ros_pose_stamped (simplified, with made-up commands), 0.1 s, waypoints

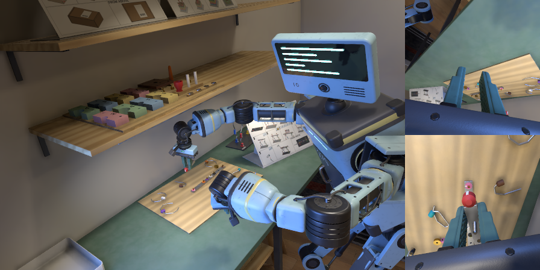R 665 -335 170, 2 -13 -99, 87 -49 8, 17. L 505 126 228, -12 -52 -84, 98 -18 -3, 22. Base. Camera 577 1012 916, 0 -92 -40, -99 6 -12
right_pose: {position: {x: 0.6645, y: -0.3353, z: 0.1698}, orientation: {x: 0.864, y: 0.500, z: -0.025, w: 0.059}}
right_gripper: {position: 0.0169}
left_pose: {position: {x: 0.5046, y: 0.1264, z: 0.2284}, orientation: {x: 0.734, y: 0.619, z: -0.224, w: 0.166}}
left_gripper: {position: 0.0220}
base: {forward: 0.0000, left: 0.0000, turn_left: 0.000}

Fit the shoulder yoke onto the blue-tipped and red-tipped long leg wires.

right_pose: {position: {x: 0.6640, y: -0.3347, z: 0.1703}, orientation: {x: 0.864, y: 0.500, z: -0.025, w: 0.059}}
right_gripper: {position: 0.0000}
left_pose: {position: {x: 0.5044, y: 0.1262, z: 0.2283}, orientation: {x: 0.737, y: 0.618, z: -0.219, w: 0.163}}
base: {forward: -0.0433, left: -0.0485, turn_left: 0.002}
